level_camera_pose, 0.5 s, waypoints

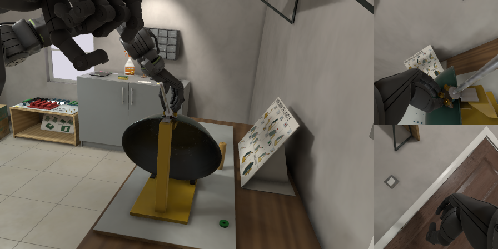R -61 29 264, 63 77 -10, 76 -64 -11, 11, tips 14 23 91, 14 56 92, 5 36 62, -8 34 55, -17 33 50. L -28 223 759, 0 100 -1, -92 0 -40, 12, tips 12 -28 104, 18 -52 106, 4 -52 105, -11 -53 102, -23 -54 92. Base. Camera 538, 3 33 94, 100 -8 0
R485507316563577490576436489011t500500500i500500500m500500500r500500500l500500500 L493556440500600499408500460012t500500500i500500500m500500500r500500500l500500500 B500500500

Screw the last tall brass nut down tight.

Ri501499500l500500499 L493556440500600499407500462004t500499500i500505499m500509500r500509500l500510500
